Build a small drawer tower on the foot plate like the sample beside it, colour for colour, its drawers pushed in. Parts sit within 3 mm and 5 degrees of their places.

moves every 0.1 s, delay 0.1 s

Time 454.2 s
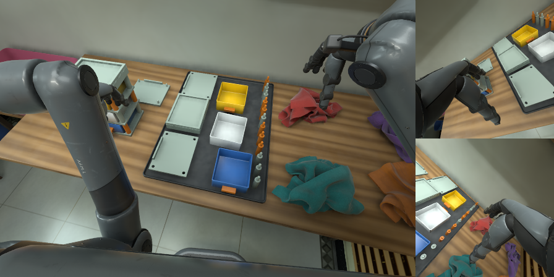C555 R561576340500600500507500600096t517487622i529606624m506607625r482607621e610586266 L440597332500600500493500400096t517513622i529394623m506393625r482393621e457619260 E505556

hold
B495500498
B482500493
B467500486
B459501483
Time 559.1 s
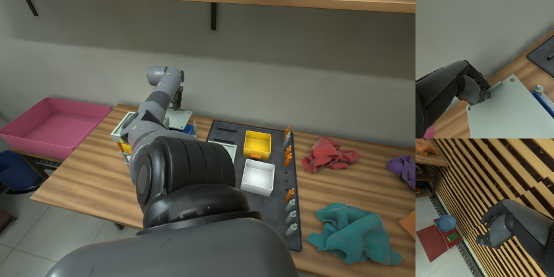C545 R605603106499600503597500524028t517524624i525569625m506568625r487541567e501586112 L463644447497600492474491404000t516462624i524446625m506446624r486457557e459586339 E580545

L510502480
L510502479
L509502482
L507502488
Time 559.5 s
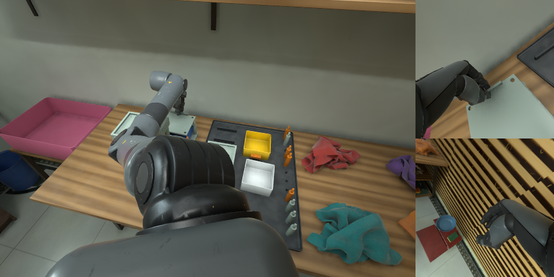C545 R605603106499600503597500524028t517524624i525569625m506568625r487541567e501586113 L467645439498600492474492404000t516462624i524446625m506446624r486457557e453592331 E580545

L504501495
hold
L500500500
hold
hold
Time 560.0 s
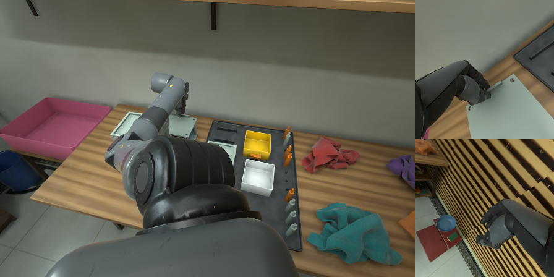C545 R605603106499600503597500524028t517524624i525569625m506568625r487541567e501586112 L468646437498600492474492404000t516462624i524446625m506446624r486457557e453593329 E580545

L500500500
L500501500
L500503500
L500505500
L500506500
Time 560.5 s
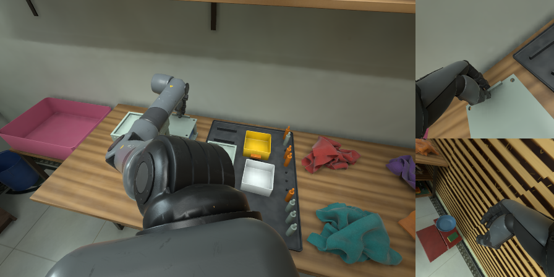C545 R605603106499600503597500524028t517524624i525569625m506568625r487541567e501586112 L468647437498600492474492404000t516462624i524446625m506446624r486457557e453593330 E580545

L500505500
L500505500
L500506500
L500506500
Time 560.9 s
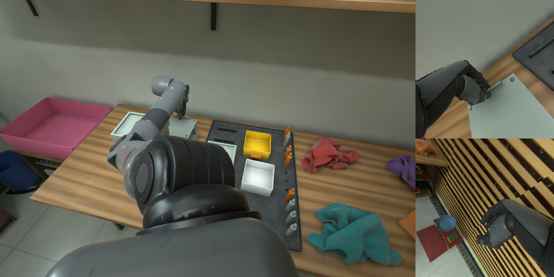C545 R605603106499600503597500524028t517524624i525569625m506568625r487541567e501586113 L468650437498600491474491404000t516462624i524446625m506445625r486457557e454594330 E580545

L500506500
L500506500
L500505500
L500504499
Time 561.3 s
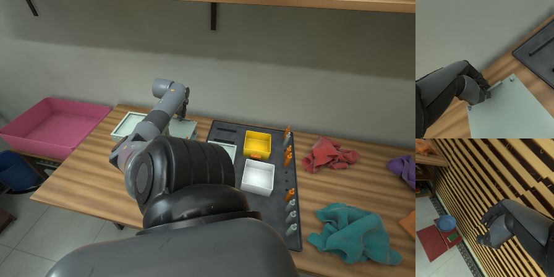C545 R605603106499600503597500524028t517524624i525569625m506568625r487541567e501586112 L468652437498600492474492404000t516462624i524446625m506446624r486457557e455595330 E580545

hold
hold
hold
Lt505473488i499517493m500512494
L499501500t502491497i500506498m500504498
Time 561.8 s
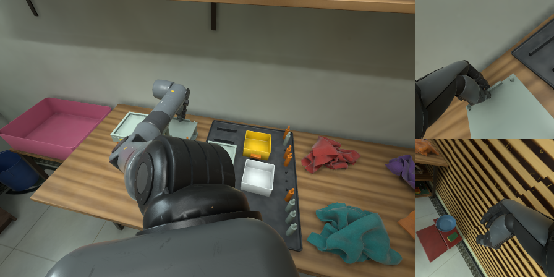C545 R605603106499600503597500524028t517524624i525569625m506568625r487541567e501586113 L468652438498600492474492404000t516462624i524446625m506446624r486457557e455595330 E580545

L499500500t500501500i500499500m500499500
Lt500501500i500499500
L500499500t500501500i500498500m500498500
L500497500t500501500i500498500m500498500
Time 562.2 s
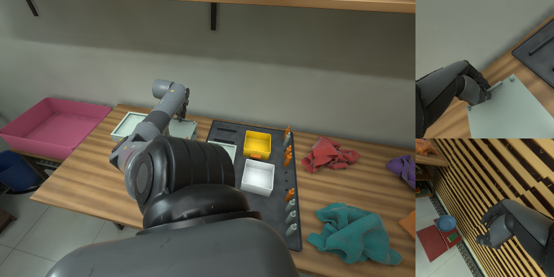C545 R605603106499600503597500524028t517524624i525569625m506568625r487541567e501586112 L468652437498600492474492404004t517465624i524444626m506444625r486457557e454595330 E580545

L501489500t500505499i501491500m500494500r500501501
L505481499t500510499i501489499m500489500r500501505
L516481498500502499500t500514500i501487499m500485500r500501505
L528485497500503499500t500512500i501489499m500488500r500501505
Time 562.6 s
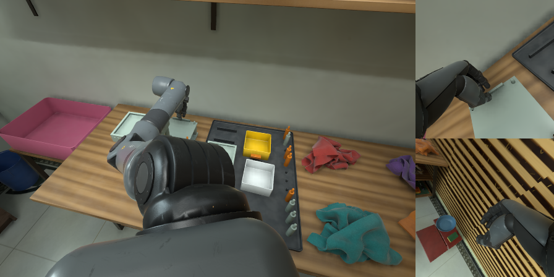C545 R605603106499600503597500524028t517524624i525569625m506568625r487541567e501586112 L469647437498600492474492404018t517471623i525435625m506436625r487458559e453594329 E580545

L541491496501504500500r500501505
L550497495501505500500t500503500m500497500r500501505
L554500495501506500500
L554500494501506500500e513504506
